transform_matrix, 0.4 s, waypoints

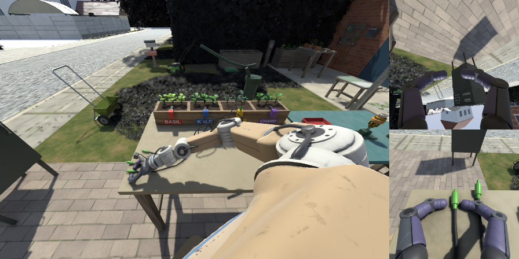R 537 -97 803, 61 57 -56, 68 -73 0, 24, tips 0 -20 130, 0 20 130. L 307 566 990, 57 3 -82, 7 99 8, 25, tips 0 21 130, 0 -20 130. Base. Head -46 40. Camera 79 -59 1363, 53 -55 -64, -72 -70 0
right matrix: 0.404 0.682 0.610 0.537 0.381 -0.731 0.566 -0.097 0.832 0.003 -0.555 0.803; gripper: 0.024; thumb: 0.000 -0.020 0.130; index: 0.000 0.020 0.130
left matrix: -0.819 0.067 0.569 0.307 0.101 0.994 0.029 0.566 -0.564 0.081 -0.822 0.990; gripper: 0.025; thumb: 0.000 0.021 0.130; index: 0.000 -0.020 0.130
base: 0.000 0.000 0.000
head: -0.800 0.699

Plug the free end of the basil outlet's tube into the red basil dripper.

right matrix: 0.408 0.682 0.607 0.537 0.382 -0.731 0.566 -0.098 0.829 0.001 -0.559 0.800; gripper: 0.014; thumb: 0.000 -0.016 0.130; index: 0.000 0.015 0.131
left matrix: -0.820 0.067 0.569 0.307 0.101 0.994 0.029 0.566 -0.564 0.081 -0.822 0.990; gripper: 0.024; index: 0.000 -0.021 0.131
